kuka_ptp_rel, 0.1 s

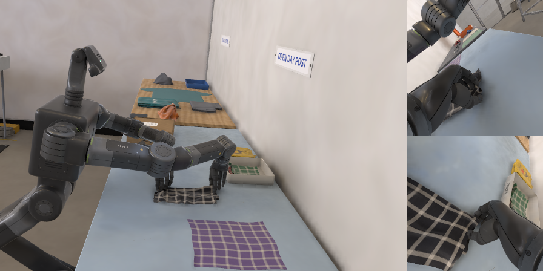R joints 87 -5 -68 35 86 -78 -54, 609 59 23, 0 -20 -98, 0 98 -20, 24, tips 15 27 124, 21 67 125, 4 66 125, -12 67 121, -28 69 109. L joints 61 51 -64 119 99 -50 -38, 378 58 22, 0 -30 -95, 0 95 -30, 25, tips 15 -27 125, 21 -67 125, 4 -66 125, -12 -67 121, -27 -68 109. Torso joints 202. Base. Camera 361 -1386 674, 12 95 -28, 99 -10 10

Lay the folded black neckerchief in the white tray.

R: PTP_REL {A1 -0.17, A2 1.01, A3 -0.98, A4 1.30, A5 3.22, A6 2.05, A7 -0.38}
R: GRIP(24.2)
L: PTP_REL {A1 2.16, A2 -0.33, A3 -0.99, A4 0.56, A5 -2.03, A6 -2.62, A7 3.13}
SET_torso({t1 -0.9})
